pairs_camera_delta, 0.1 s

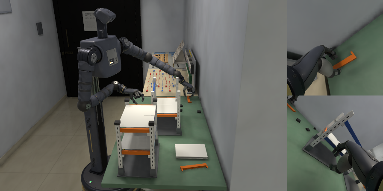R -33 46 1976, 47 88 1, 85 -45 -25, 40, tips 15 20 124, 24 74 125, 6 74 125, -10 40 66, -22 39 60. L 408 0 2353, 4 93 36, -99 0 10, 40, tips 15 -20 124, 23 -74 125, 6 -74 125, -10 -40 66, -22 -39 60. Base. Camera 903, -4 -93 -36

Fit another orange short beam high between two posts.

R: position x=+0 y=+0 z=+0 grip=-1 thumb thumb_x=+0 thumb_y=-1 thumb_z=+0 index index_x=+0 index_y=+1 index_z=+0 middle middle_x=+0 middle_y=+1 middle_z=-1 ring ring_x=+0 ring_y=+0 ring_z=+0 little little_x=+0 little_y=+0 little_z=+0 | L: position x=-1 y=+7 z=+3 grip=-1 thumb thumb_x=+0 thumb_y=+0 thumb_z=+0 index index_x=+0 index_y=+1 index_z=+1 middle middle_x=+0 middle_y=+0 middle_z=+0 ring ring_x=+0 ring_y=+0 ring_z=+0 little little_x=+0 little_y=+0 little_z=+0 | base forward=+0 left=+0 turn_left=+0.0
